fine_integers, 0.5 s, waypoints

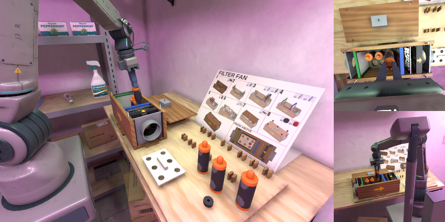R 442 208 233, 14 -1 -99, -4 -100 0, 15. Base. Camera 210 -458 416, 46 78 -42, 85 -53 -4
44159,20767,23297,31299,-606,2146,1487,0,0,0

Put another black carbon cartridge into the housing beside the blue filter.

44171,20728,16385,31308,-606,2150,0,-6,0,-1
